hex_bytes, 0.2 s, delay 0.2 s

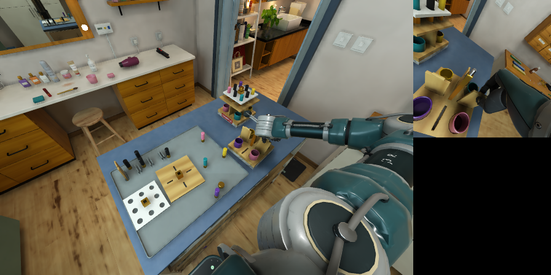R 296 574 481, 3 99 10, 78 -9 61, 0, tips 15 37 123, 17 52 125, 6 45 63, -11 43 56, -22 42 51. Base. Head -39 48. Camera 715, 1 76 65, 100 -1 0

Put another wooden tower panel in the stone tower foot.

8117F882B7FC7EE7FDFF2800800800800800800800800800800800800800800800800800800800800
